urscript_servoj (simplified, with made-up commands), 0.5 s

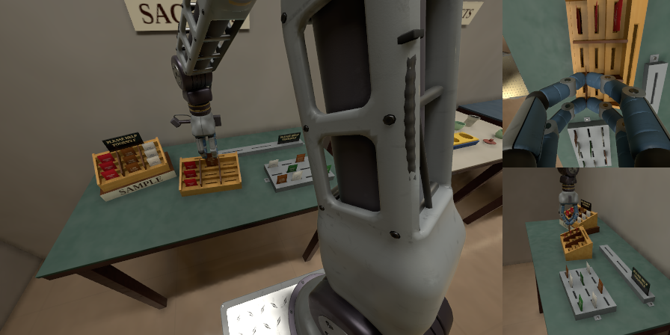R joints -20 22 104 0 55 27, 788 181 170, 0 0 -100, 99 -12 0, 0, tips 19 -7 146, 18 7 146, -18 7 147, -18 -7 147. Torso joints 370. Camera 306 168 527, 71 -20 -68, -27 -96 0
servoj([-0.3537, 0.3845, 1.8084, -0.0009, 0.9533, 0.4756])
rq_move(255)
set_thumb([0.019, -0.007, 0.146])
set_index([0.018, 0.007, 0.146])
set_middle([-0.018, 0.007, 0.147])
set_ring([-0.018, -0.007, 0.147])
set_torso([0.370])

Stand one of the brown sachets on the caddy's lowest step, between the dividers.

servoj([-0.3799, 0.3972, 1.7909, 0.0037, 0.9529, 0.4777])
set_thumb([0.019, -0.001, 0.144])
set_index([0.018, -0.002, 0.142])
set_middle([-0.018, -0.004, 0.142])
set_ring([-0.018, 0.004, 0.142])
